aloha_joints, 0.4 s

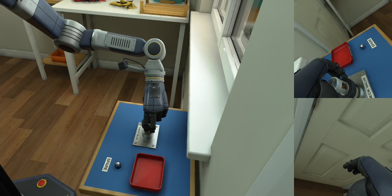R joints 1 34 -9 104 0 -100 8, 534 -161 1025, 0 0 -100, 100 0 0, 96, tips 15 -12 123, 21 106 124, 4 106 125, -13 107 122, -28 104 102. L joints 76 43 -69 68 76 -79 -80, 450 376 826, 0 0 -100, -51 86 0, 38, tips 16 -20 124, 24 -74 125, 5 -73 125, -10 -41 58, -21 -40 52. Torso joints 640. Base. Camera 674 -66 1325, -37 69 -62, 87 49 3
[1.326, 0.748, -1.204, 1.180, 1.320, -1.371, -1.397, 0.40, 0.016, -0.020, 0.124, 0.024, -0.074, 0.125, 0.005, -0.073, 0.125, -0.010, -0.041, 0.058, -0.021, -0.040, 0.052, 0.024, 0.592, -0.150, 1.807, 0.006, -1.751, 0.133, 1.00, 0.015, -0.012, 0.123, 0.021, 0.106, 0.124, 0.004, 0.106, 0.125, -0.013, 0.107, 0.122, -0.028, 0.104, 0.102, 0.640, 0.000, 0.000, 0.000]

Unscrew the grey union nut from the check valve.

[1.639, 0.387, -1.287, 1.588, 0.681, -1.119, -0.523, 0.24, 0.021, -0.054, 0.113, 0.021, -0.055, 0.120, 0.006, -0.058, 0.119, -0.011, -0.042, 0.056, -0.021, -0.041, 0.051, 0.024, 0.594, -0.150, 1.807, 0.007, -1.754, 0.132, 1.00, 0.015, -0.012, 0.123, 0.021, 0.106, 0.124, 0.004, 0.106, 0.125, -0.013, 0.107, 0.122, -0.028, 0.104, 0.102, 0.639, 0.000, 0.000, 0.001]
